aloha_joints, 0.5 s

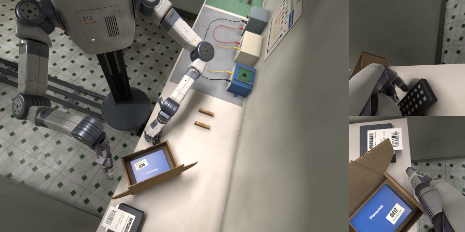R joints 59 24 -48 86 50 -95 126, 651 -90 997, 17 69 -70, 29 -71 -64, 29, tips 56 104 74, 27 144 97, 5 153 102, -17 145 97, -40 123 85. L joints 57 38 -83 92 72 -37 -44, 551 69 814, 34 1 -94, -3 100 0, 35, tips 14 -12 124, 14 -80 125, 6 -43 74, -10 -40 66, -21 -39 60. Torso joints 730. Base. Camera 831 -33 1720, -36 26 -90, 39 91 10
[0.995, 0.664, -1.453, 1.614, 1.260, -0.641, -0.776, 0.36, 0.014, -0.012, 0.124, 0.014, -0.080, 0.125, 0.006, -0.043, 0.074, -0.010, -0.040, 0.066, -0.021, -0.039, 0.060, 1.037, 0.416, -0.835, 1.495, 0.875, -1.658, 2.198, 0.30, 0.056, 0.104, 0.074, 0.027, 0.144, 0.097, 0.005, 0.153, 0.102, -0.017, 0.145, 0.097, -0.040, 0.123, 0.085, 0.730, 0.000, 0.000, 0.000]

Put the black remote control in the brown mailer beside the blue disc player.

[0.992, 0.663, -1.454, 1.608, 1.268, -0.638, -0.787, 0.13, 0.015, -0.019, 0.124, 0.015, -0.072, 0.125, 0.006, -0.043, 0.074, -0.010, -0.040, 0.067, -0.021, -0.040, 0.060, 1.038, 0.415, -0.835, 1.492, 0.876, -1.658, 2.197, 0.30, 0.056, 0.104, 0.074, 0.027, 0.144, 0.097, 0.005, 0.153, 0.102, -0.018, 0.145, 0.098, -0.040, 0.123, 0.085, 0.730, 0.000, 0.000, 0.000]
